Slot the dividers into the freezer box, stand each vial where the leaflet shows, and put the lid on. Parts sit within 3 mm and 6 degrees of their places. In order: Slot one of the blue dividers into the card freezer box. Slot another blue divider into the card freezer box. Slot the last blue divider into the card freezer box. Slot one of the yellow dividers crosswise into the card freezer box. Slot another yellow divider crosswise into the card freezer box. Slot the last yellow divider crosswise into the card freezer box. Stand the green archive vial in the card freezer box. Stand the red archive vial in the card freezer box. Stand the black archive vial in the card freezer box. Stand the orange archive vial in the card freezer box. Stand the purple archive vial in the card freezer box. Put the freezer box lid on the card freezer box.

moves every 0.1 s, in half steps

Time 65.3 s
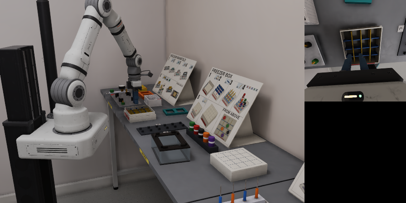C517 R474624653500600500530500405027e439497601

R551476443
R566488429
R573494420
R574494418
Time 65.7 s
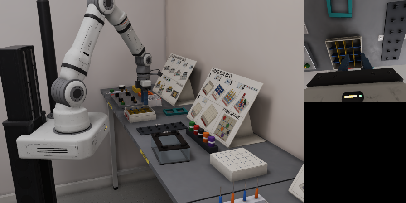C517 R485621640500600500530500405036e443494593

R575494420
R575496420
R575496420
R574496418
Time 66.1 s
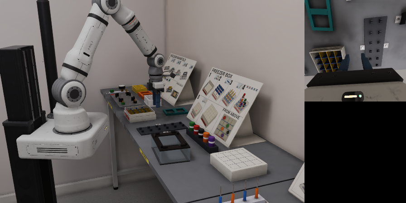C517 R503620621500600500530500405036e450494585

R574494418
R573494420
R575494420
R575494420
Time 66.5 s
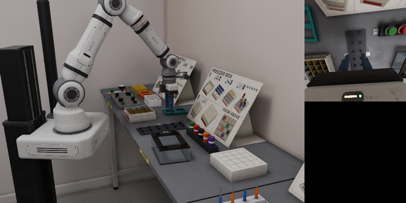C517 R519619604500600500530500405036e457495577

R575496420
R573496420
R573494420
R569496425
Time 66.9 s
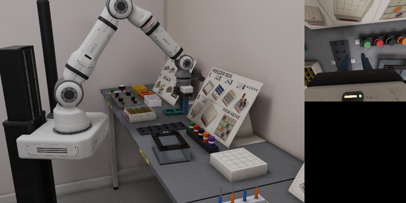C517 R534618587500600500530500405036e465498570

R553506443
R535516461
R518518480
R507514493
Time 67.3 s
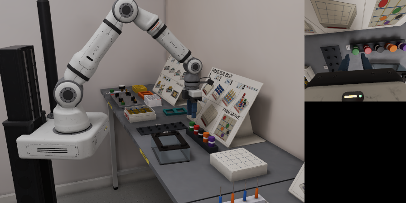C517 R541621580500600500530500405036e471502567

R500508500
hold
hold
hold
R502512500
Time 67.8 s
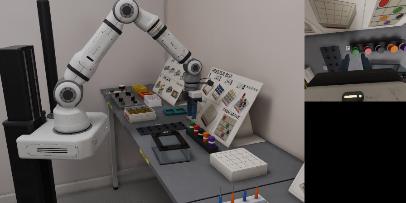C517 R541621580500600500530500405036e471503567

R504526499
R504538499
R502542502
R500534500
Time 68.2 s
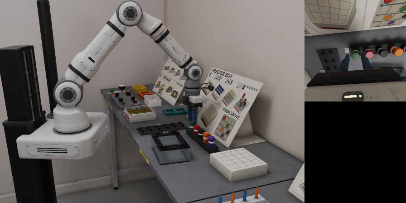C517 R542628580500600500530500405036e475506568

R500520500
hold
hold
R500500500500500500484
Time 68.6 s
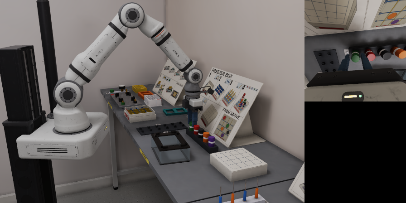C517 R542631580500600500530500405036e477507568

hold
hold
hold
hold
hold
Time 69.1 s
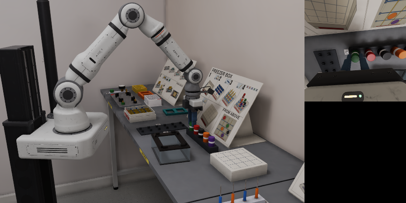C517 R542631580500600500530500405024e477507568

R498498500502500500495
hold
hold
hold
R500486500
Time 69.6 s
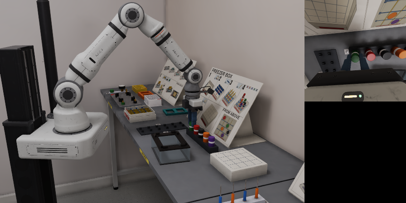C517 R542631580500600500530500405024e476507568

R500468500
R500442502
R497426504
R482430520
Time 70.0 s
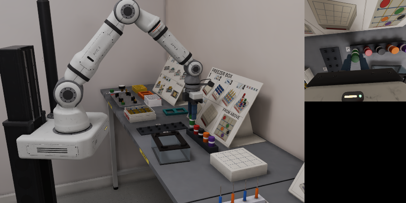C517 R542621581500600500530500405024e471502567

R465446539
R447468559
R437486573
R429496579
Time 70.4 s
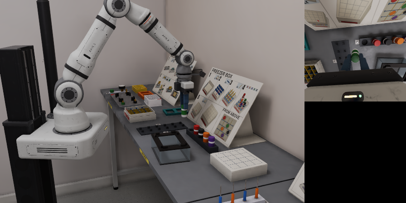C517 R532613592500600500530500405024e462496571

R428496582
R427496580
R427498580
R430500581
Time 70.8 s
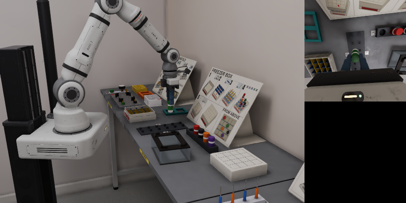C517 R516612609500600500530500405024e453493577

R430500581
R427500580
R427502580500500500500
R429504579
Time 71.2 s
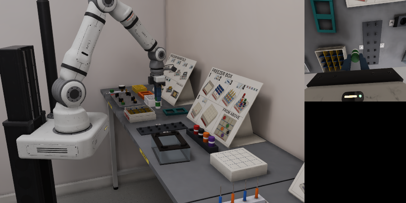C517 R501613625500600500530500405024e446492583

R430504581
R431506579
R437510572
R454524552
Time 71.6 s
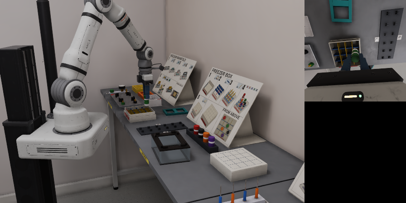C517 R488614640501600500530500405024e441492590

R472536532
R488532514
R497520504
R500508500
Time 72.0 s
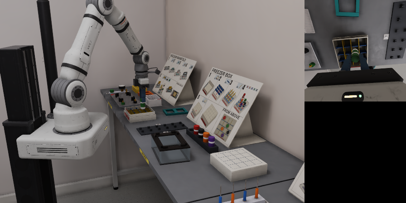C517 R483620646500600500530500405024e442495595

hold
hold
hold
R500502500
R502506500500498500500
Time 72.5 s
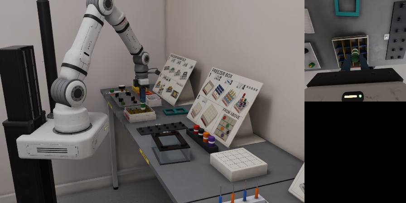C517 R483621646500600500530500405024e442495596

R502510500
R500512500
R500510498
R500510500
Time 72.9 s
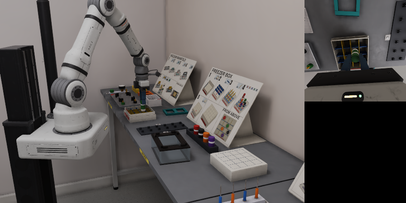C517 R483623646500600500531500405024e443496597

R500510500
R500510500
R500510500
R500512500
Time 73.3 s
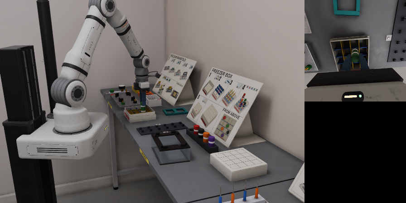C517 R483625646500600500531500405024e444497598

R500512500
R498510500
R500510500
R500510500
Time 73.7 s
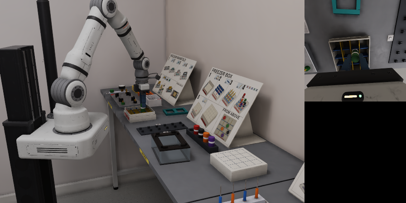C517 R483628646500600500531500405024e445498599

R500510500
R500510498
R500512498
R500512500
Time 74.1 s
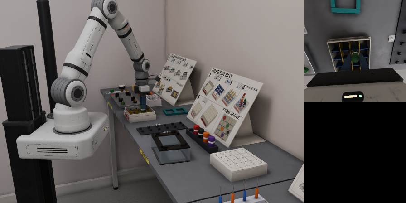C517 R483630646500600500531500405024e446499600

R500510500
R500506500
R500504500
hold
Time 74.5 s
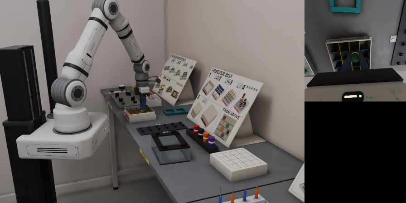C517 R483632646500600500531500405024e447500601

hold
R500502500500500500510
R500502500500500500509
hold
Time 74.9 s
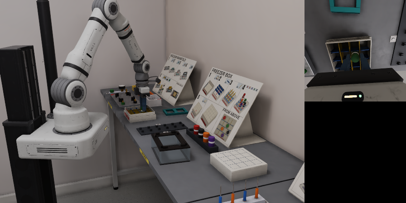C517 R483632646500600500531500405033e447500601

hold
R498492500
R498478500
R503462494
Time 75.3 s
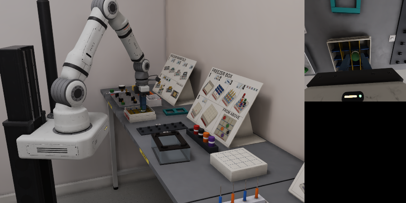C517 R483629646500600500531500405033e446499600

R514450484
R528456464
R547474442500500500503
R561490426
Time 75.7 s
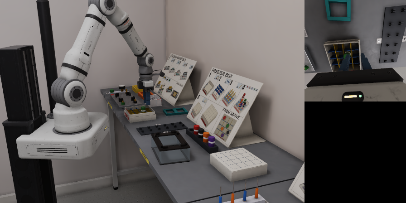C517 R490622637500600500531500405035e445495593

R566494417
R568494415
R568494415
R570494415
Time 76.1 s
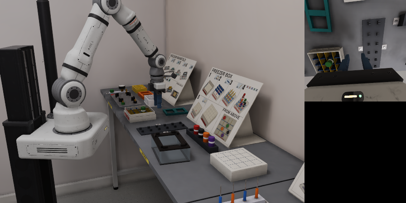C517 R505620619500600501531501405036e451494584

R570494415
R568494415
R568494415
R570494415
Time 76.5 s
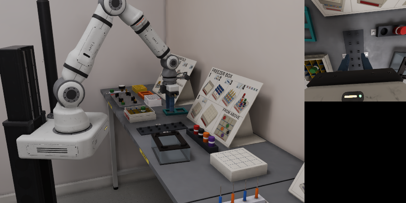C517 R519619601500600501531501405036e457495576

R570496415
R570496415
R568494415
R566494415500502500500
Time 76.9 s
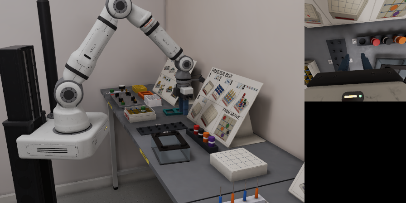C517 R534618583500600500531500405036e464498569

R566494419
R558502430
R544512448
R526518468
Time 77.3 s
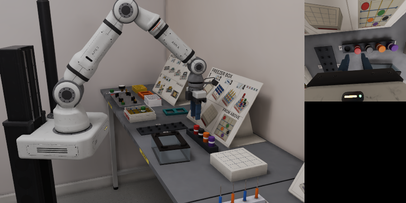C517 R545619570500600501530501405036e472502562

R510514487
R501510496
hold
R500502500
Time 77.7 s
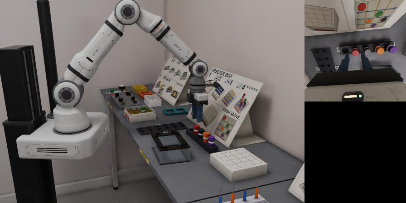C517 R546621569500600500530500405036e474504562

hold
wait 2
R498512500
R498526500
R500540500
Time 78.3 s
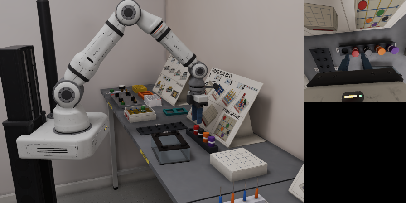C517 R545624569500600500530500405036e475505562

R500544500
R500534498
R500518498
R500506500
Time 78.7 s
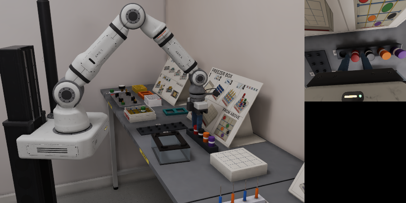C517 R545631569500600500530500405036e478508562

hold
hold
R500498500500500500484
hold
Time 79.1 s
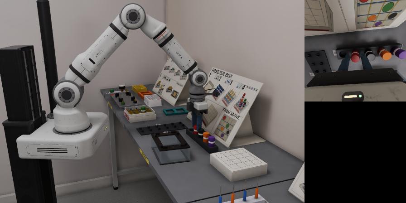C517 R545631569500600500530500405031e478508562

hold
hold
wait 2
R500486500500500500495
R500468500
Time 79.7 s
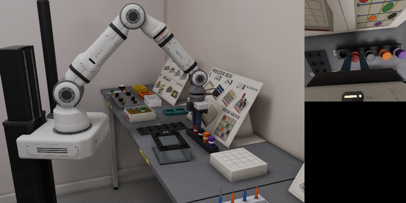C517 R545630569500600500530500405024e478508562

R498442500
R495424505
R485428524
R472448546
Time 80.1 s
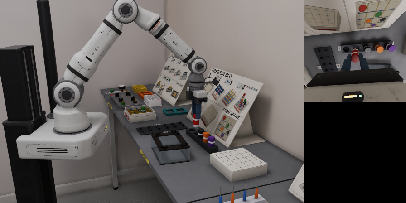C517 R544617571500600500530500405024e471501562

R458472568
R448488583
R443496592
R441496592
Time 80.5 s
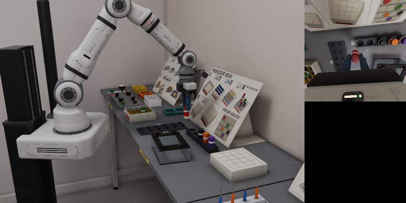C517 R536613585500600500530500405024e463497569

R443496592
R443496592
R443498592
R443500592
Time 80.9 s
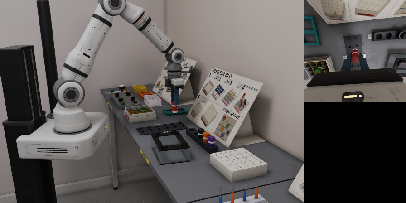C517 R523612604500600500530500405024e456495576

R443500592
R443500594500498500500
R443500594
R443500592
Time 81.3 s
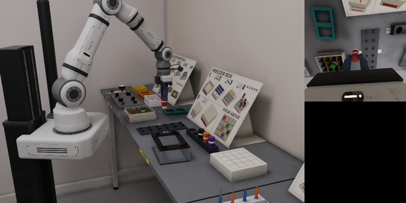C517 R510612626500600500531500405024e451494585

R443502592
R443502592
R443504592
R443504592
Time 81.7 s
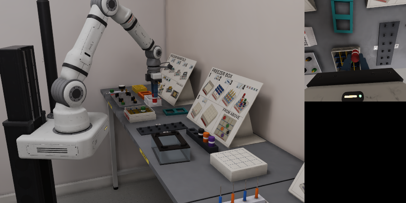C517 R498613645500600500531500405024e447496593

R445506590
R450510583
R461524561
R476536537
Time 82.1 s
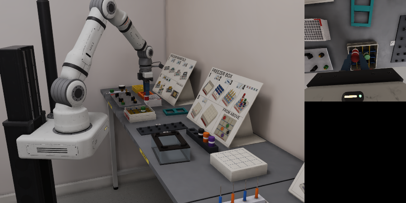C517 R487616662500600500531500405024e444500603

R490532517
R497518506
R500506500
R500502498
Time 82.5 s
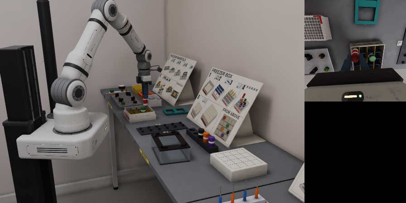C517 R486620664500600500531500405024e445502606

hold
R500500500
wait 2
R500502500
R500506500500502500500
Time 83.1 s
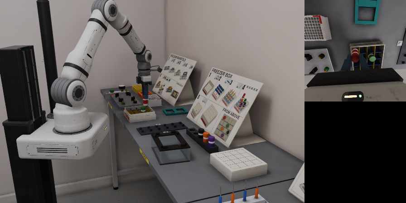C517 R486621664500600500531500405024e445502606

R500510500
R500512500
R500512498
R500510498
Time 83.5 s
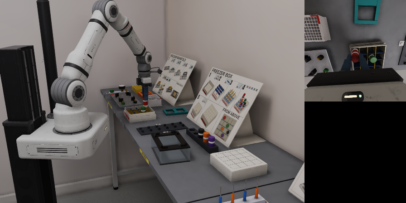C517 R486623664500600500530500405024e446503607

R500510500
R500510500
R500510500
R500510500
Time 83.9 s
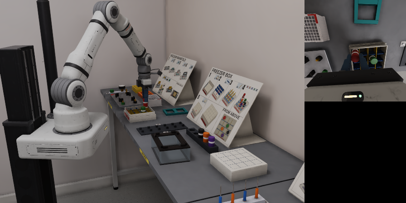C517 R486625664500600500530500405024e446504608

R500510500
R500512500
R500512500
R500510500
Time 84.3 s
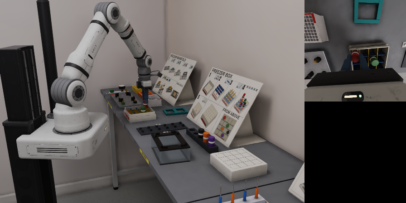C517 R486628664500600500530500405024e447505609

R500510500
R500510500
R500510500
R500510500
